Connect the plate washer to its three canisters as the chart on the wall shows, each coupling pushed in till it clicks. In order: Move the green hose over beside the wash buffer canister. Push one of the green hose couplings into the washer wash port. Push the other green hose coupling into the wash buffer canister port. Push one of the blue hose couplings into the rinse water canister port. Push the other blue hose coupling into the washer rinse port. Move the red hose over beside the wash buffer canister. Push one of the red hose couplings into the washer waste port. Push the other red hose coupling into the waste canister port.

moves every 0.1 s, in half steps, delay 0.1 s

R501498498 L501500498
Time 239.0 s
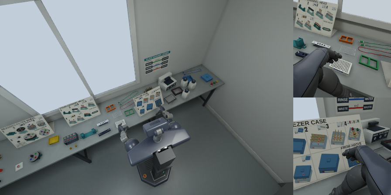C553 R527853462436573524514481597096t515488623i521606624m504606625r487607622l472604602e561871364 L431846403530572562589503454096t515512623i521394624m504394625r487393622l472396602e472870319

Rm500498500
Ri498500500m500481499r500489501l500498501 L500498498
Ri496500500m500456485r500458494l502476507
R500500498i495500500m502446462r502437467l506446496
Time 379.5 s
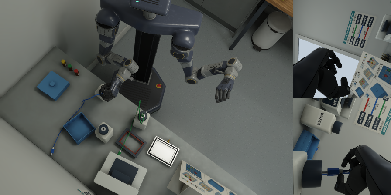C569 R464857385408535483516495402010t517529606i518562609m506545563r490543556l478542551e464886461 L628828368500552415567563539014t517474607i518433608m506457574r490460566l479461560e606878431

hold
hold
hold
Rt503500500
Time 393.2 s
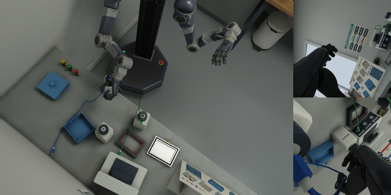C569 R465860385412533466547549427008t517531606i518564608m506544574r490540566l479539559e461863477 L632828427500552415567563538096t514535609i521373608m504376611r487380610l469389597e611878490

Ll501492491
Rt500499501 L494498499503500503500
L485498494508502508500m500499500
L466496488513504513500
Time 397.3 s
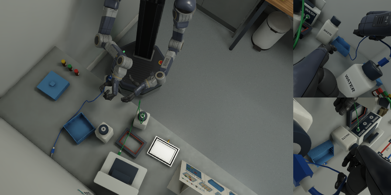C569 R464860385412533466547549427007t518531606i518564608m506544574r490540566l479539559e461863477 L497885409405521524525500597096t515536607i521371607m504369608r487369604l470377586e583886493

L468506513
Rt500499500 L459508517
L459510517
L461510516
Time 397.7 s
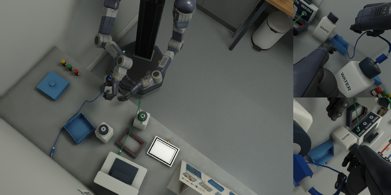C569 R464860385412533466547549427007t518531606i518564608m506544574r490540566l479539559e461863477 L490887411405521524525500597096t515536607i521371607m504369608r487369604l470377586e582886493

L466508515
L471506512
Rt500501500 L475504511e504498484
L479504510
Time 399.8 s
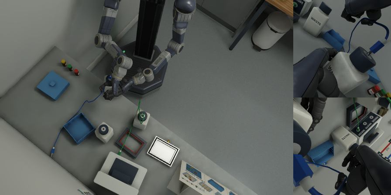C569 R464860385412533466547549427008t517531605i518564608m506544574r490540566l479539559e461863477 L478890415405521524525500597096t515524616i521388621m504386621r487386617l472395601e582886489

Rt501500500 Lt500495503i500505503m500506503r500504503l500501501
Lt500495503i500507503m500505503r500505503
Lt500493504i500502501m500505502r500506502l500501501
Lt500493503m500505500r500507501
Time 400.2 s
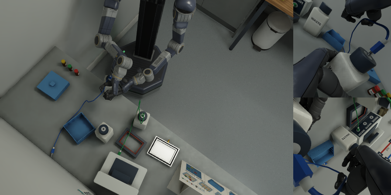C569 R464860385412534466547549427008t518531605i518564608m506544574r490540566l479539559e461863477 L478890415405521524525500597096t515518620i521394624m504393625r488392621l472397603e582886489

Lt500493503m500505500r500505500l500502501
Lt500499500m500505500r500505500l500504502
Rt499500500 Lm500505500r500505500l500504502
Lm500505500r500505500l500505502
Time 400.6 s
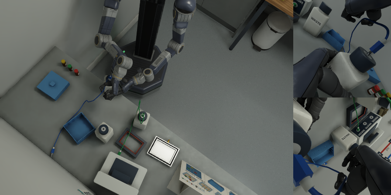C569 R464860385412533466547549427008t518531605i518564608m506544574r490540566l479539559e461863477 L478890415405521524525500597096t515514622i521392623m504400625r488399622l472402606e582886489

Lm500505500r500505500l500501500
Lm500505500r500505500
Lm500505500r500505500
Li500501500m499500500r500499500
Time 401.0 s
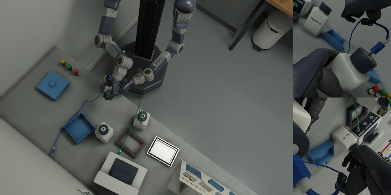C569 R464860385412533466547549427008t517531605i518564608m506544574r490540566l479539559e461863477 L478890415405521524525500597096t515515622i521393624m504405625r488406622l473406607e582886489

Lt500491503i500506502m500501500r500498500
Lt500481504i500510503m500504500
Lt501474505i500512504m500507500
Lt500477504l500498499
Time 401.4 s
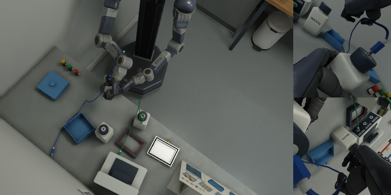C569 R464860386412533466547549427008t517531605i518564608m506544574r490540566l479539559e461863477 L478890416405521524525500597093t515511623i521400626m504405625r488405622l473406607e582886489

L499500498500500500500t500481503m500509500l500499500
hold
Lt500480503l499498499
Lm500507499
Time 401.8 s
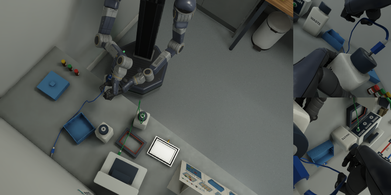C569 R464860385412533466547549427008t517531605i518564608m506544574r490540566l479539559e461863477 L478890416405521525525500597091t515510623i521401626m504407626r488405622l473405607e582886489

hold
hold
R497492503t499495501i499504500 L500496498t500476504i500508502m500508500
R492482506t499494501 L502494499t500474504m500509500
R487472511i500503500 L500490498
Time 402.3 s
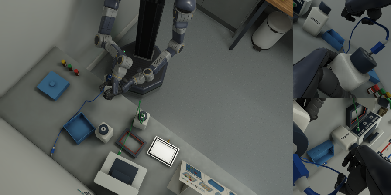C569 R464859386412533466547549427012t517528606i517566608m506544574r490540566l479539559e461863477 L478890416405521525525500597091t514510623i521402627m504406625r488405622l472404606e582886489

R485462513499496498500 L499486496
R484456515497492497500 L500486492500496500500
R484454515497490495500 L499488487498494501500i500509502
R489458510496486493500 L498490481498490501500
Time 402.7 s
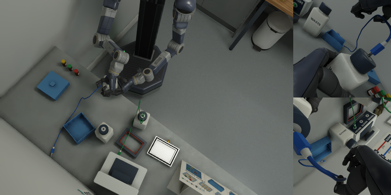C569 R461852388414534463550548428016t517525606i517567608m506544574r490540566l479539559e459863477 L478889415405521524524499597091t513509623i521401626m503406625r488405622l472404606e582885488

R495464505494484490500t501501500 L500492475498488500500
R499476504492480490500t501502500 L498490473498488500500
R501486502493478488500 L495490468498486501500t504475504i499509502m502510500
R502494500493476488500t500501500 L494492464498482501500
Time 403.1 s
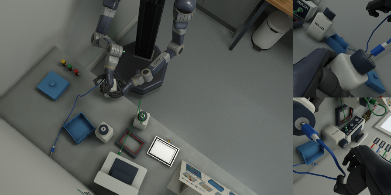C569 R460845388423538449564540434014t517526606i517567608m506544574r490540566l479539559e455863478 L477888408404521516516500599091t512509623i521401626m502406625r488405622l472404606e582885486

R502494500491474488500 L495494462498482500500
R502494500489472485500 L494494457498480500500
R502494500489472485500 L494494457498480501500
R502494500491472486500 L492494455498478501500
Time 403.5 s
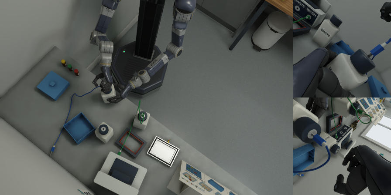C569 R461844387437541434578529444014t517527606i517567608m506544574r490540566l479539559e453866483 L475888400402522504504500600091t514510623i520401626m502406625r488405622l472404606e580884481

R502494499491472486500 L492494455498478500500
R503494497489472485500 L492494457498480500500
R505496497491474486500 L494496457498480501500
R507496496491476488500 L494496457498480501500t501475503m503510500
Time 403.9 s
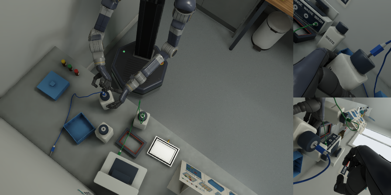C569 R462843386458542420591516461014t517527606i517567608m506544574r490540566l479539559e450868488 L473887390403522489489500599091t515510623i519401626m502406625r488405622l472404606e571883480

R510500494491476488500 L494496457498480501500
R510506492493478488500 L495496462500482500500
R510514492494482490500 L496498464498484500500
R512524493496484493500 L498498467498484500500
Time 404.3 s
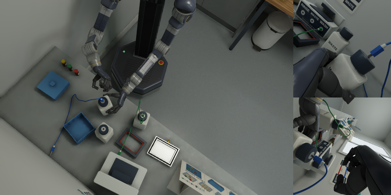C569 R464844383479539411598504479014t517527606i517567608m506544574r490540566l479539559e449869490 L471887379405521475474500597090t514509623i520402626m503406626r488405622l472404606e558881482

R512528493495488495500 L499500471500486500500
R512530493497492497500 L499500477498490500500
R512530493 L502506482498492500500t498475503
R512528493 L503510486
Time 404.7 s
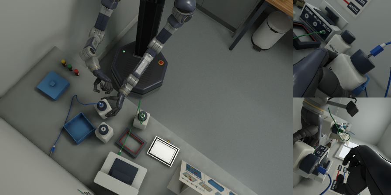C569 R467850382487537408599500486014t517527606i517567608m506544574r490540566l479539559e450871492 L469887374408521467467501594090t515509623i520402627m504406626r488405622l472404606e547878483

R510524494500500500500 L504512493
R507518497
R504512499 L502510500
L502510500
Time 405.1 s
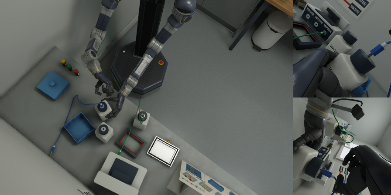C569 R468855380487537408599500486014t517527606i517567608m506544574r490540566l479539559e452873493 L470888372408520466465501594089t514508623i520402627m505406626r488405622l472404606e546877482

hold
R501498502
hold
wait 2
R501498502
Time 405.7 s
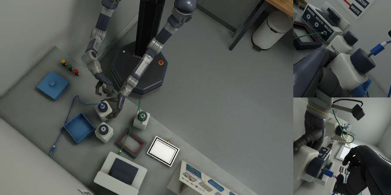C569 R469855380487538408599500486014t517527606i517567608m506544574r490540566l479539559e452873493 L470888372408520465465501594089t514508623i520401626m505406626r488405622l472404606e546877482

hold
R501498502 Lt500477503i501509502m499511500
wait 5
L498508508498500500500t500482503i501506501m499510500
L500508510498500501500t500485503i501504501m499509500
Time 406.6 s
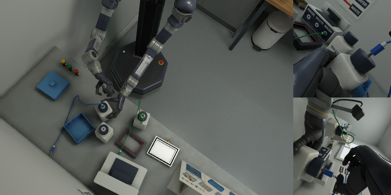C569 R469855380487538408599500486014t517527606i517567608m506544574r490540566l479539559e452873493 L470888372408519465465501594089t514508623i520401626m505406626r488405622l472404606e546877482

L500508510498502501500t500488503i501504501m499508500
L500506508496502501500t501488503i501503501
L500506508498502501500t501488503m499507500
Lt501489503i501502501m499506500
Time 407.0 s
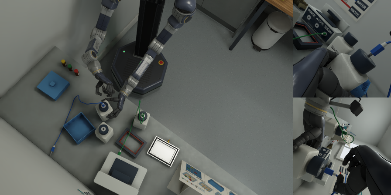C569 R469855380487538408599500486014t517527606i517567608m506544574r490540566l479539559e452873493 L471889373408516464464503593093t514511623i521400626m504406626r488405622l472404606e548878482

Lt501490502m499507500
L497504505
Lt500490502i500503501
Lt500491502
Ri500499500
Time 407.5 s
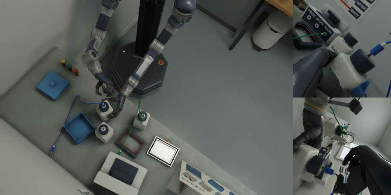C569 R469855380487538408599500486014t517527606i517567608m506544574r490540566l479539559e452873493 L471889373408514464464503593093t515510623i521399626m504405626r488405622l472404606e549878482

R501500494t500502499i500498499 L496504507499502498500t500492502
R503506480t500507498i501493497m500500498r500500498l500500499 L498506508496502501500
R504508472t500503499i500497499m500500499r500500499l501500500 L500508508495500503500
R504506474t501507498i501493498m500500498r500500498l501500498 L501508506495500503500
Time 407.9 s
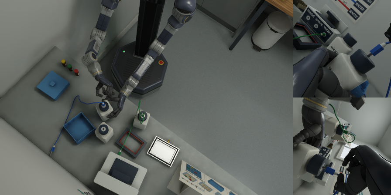C569 R469856377487538408599500486008t517531605i518563606m506544573r490540565l478539559e452872492 L471889373407512464464505593093t515510623i521399626m503405626r488405622l472404606e550878481

R503502486t500498502i499502502m500500502r500500501l500500501 L498506508496502501500
R501500496t500497502m500500502
Lt498492502m501506500
Rt500498500
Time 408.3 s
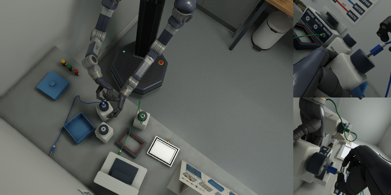C569 R469857374487538408599500486009t518530607i518564608m506544574r490540566l478539559e452871490 L471889373407510464465506593093t516510623i521399626m503405625r488405622l472404606e551879481

Ri500501500
hold
hold
R503498503
Lt497493501
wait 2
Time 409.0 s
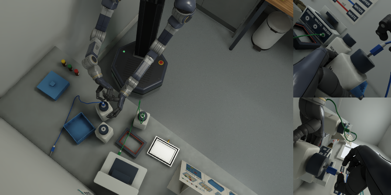C569 R469857374487538408599500486010t518529606i518565608m506544574r490540566l478539559e452871490 L471889373407510464465506593093t515510623i521398626m503405625r488405622l472404606e551879481

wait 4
Li500504501m501508500
hold
R501498502498498500500
R499498496499500496500
R494500488499500494500
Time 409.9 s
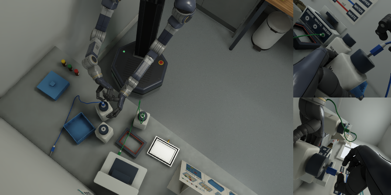C569 R470857374488537408599500487010t518529606i518565608m506544574r490540566l478539559e452871490 L470888373407510464465506593091t515508623i521400626m504405625r488405622l472404606e551879481

R495500485499500494500
R494500482497500493500
hold
hold
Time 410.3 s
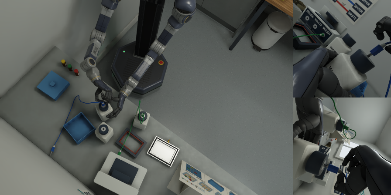C569 R468858370490537408599495487010t518529606i518565608m506544574r490540566l478539559e452869488 L470888373407510464465506593091t515508623i521401626m504405625r488405622l472404606e551879481

R501498502
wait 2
Rt500501500i500499500
Rt500505500i501495500
hold
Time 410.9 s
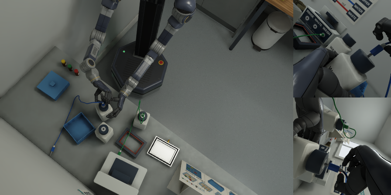C569 R468858369490537408599494487009t518530606i518565608m506544574r490540566l478539559e452869488 L470888373407510464465506593091t515508623i521400626m504404625r488405622l472404606e551879481

Ri501495500
Ri500495500
Rt500501500i500495500
Rt500502500i500495500
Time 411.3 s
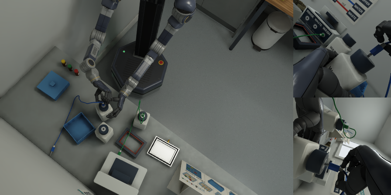C569 R468858369490537408599494487002t518534606i519559608m506544574r490540566l478539559e452869488 L471888373407510464465506593091t515508623i521400626m504404625r488405622l472404606e551879481

Rt500503500i501495500
Rt500499499i500499499
Rt501504498i501495497m500500499r500500499l501500499
Rt501509495i502491494m500500497r500500497l501500497
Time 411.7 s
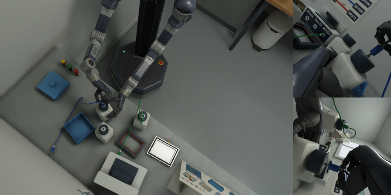C569 R468858369490537408599494487000t517534606i519555608m506544574r490540566l478539559e452869488 L471888373407510464465506593091t515508623i521400626m504404625r488405622l472404606e551879481

Rt501512494i502489493
Rm500500497r500500497l501500497
R501506502500500498500i500490494m500500497r500500497
R501516502t501510495m500500497l501500498
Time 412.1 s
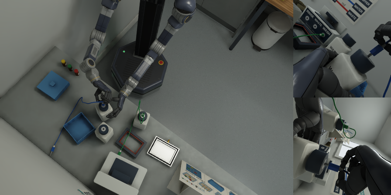C569 R468858369490537408599494487000t518536605i521554607m506544571r490540562l479539556e452869488 L470888373407510464465506593091t515508623i521400626m504404625r488405622l472404606e551879481

R503524505499500494500m500500497r500500497l500500498 Lt499495501i499502500m501508500
R501534504500500490500
R503542505502500490500m500500497r500501497l500500498 Lm501509500
R504552507504498491500 L503508505500500498500t500489503i499508501m501517499r500503500l500505502
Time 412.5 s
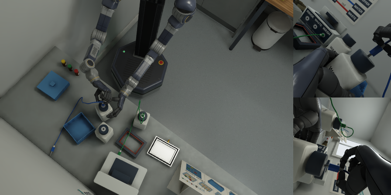C569 R468858369492535407598487487000t517536605i522553607m506544567r490540559l479539554e453870489 L471888374407510464465506593089t514506624i520401626m504403626r488404622l472404606e551878481

R506560510506498493500m500500497r500501498l500501498
R508568510506498499500 Li500507501
R508574510 L501508502m501516499r500503500
R508564510t502511495m500501499r499501499l500501499
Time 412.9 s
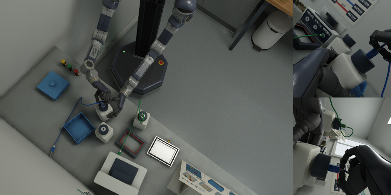C569 R468861369493534406597482487000t516536606i522553608m506544564r490541557l478540551e454872490 L471888374407509464465507593090t514508624i520402626m504404626r488405621l472408608e551878480

R508550508508498508500 Lm501516499r500503501
R505524503511498515500
R504514501509498516500i499489494r500502499l500501500
R501512502504498509500
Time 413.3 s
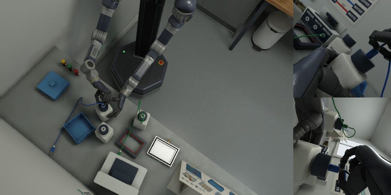C569 R468861369491536407598488486000t516536606i522554608m506545563r490542556l478541551e454871489 L471889373407509464465507593090t515508624i520403626m504404626r488405622l472409608e551878480

Lr500501500
R501508506
hold
hold
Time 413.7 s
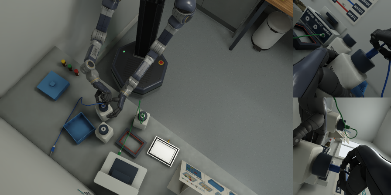C569 R468862369491537407599491487000t515536606i519553608m506545563r490543556l478542551e453871489 L471889373407510464465507593090t515508624i520403626m504404626r488405622l472409608e551879481

R503516507500500492500
R504526509499500485500
R504534509501500488500
R506542508501498494500
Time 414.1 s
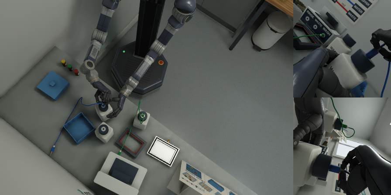C569 R468862369493535407598484486000t515536606i519553608m506545563r490543556l478542551e454871490 L471889374407510464465507593090t515508624i520403626m504404626r488405622l472409608e551879481

R508550508 Lm501514499l500501501
R508558510506498499500
R508566510
R508566510507498504500 Lm501516499
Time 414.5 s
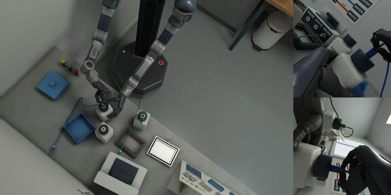C569 R468862370494533406597481487000t515539606i518557610m506545563r490543556l478542551e455872491 L471889373407510464464506593090t516508624i520402626m503404626r487405622l471408608e551878480

R505538503509498512500t503508495i503484490
R503508497512496519500
R502504499509498516500t502506497i503484490 Lt497488502m502515499l502503501
R500506500t501504499i502488493r500499501
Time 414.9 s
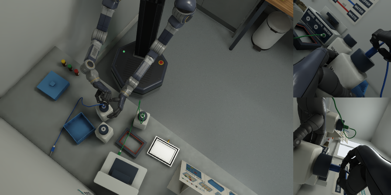C569 R468862369492536407599489487000t518539604i519557611m506545563r490543556l478542551e454871489 L471889373407510464464506593090t516508624i520402626m503404626r487405622l471409608e551879480

Ri501487492m500500501r500499502l501499501 Lt496487503i501506501m501516499
Rt500506498i501487492
R500512502m500500501 L497506505t497490502i501505501m501512499l500501500
R500510502t500503498i497492493m500499503r500500502l500500501 L497504503t499494501i500502500m501504500
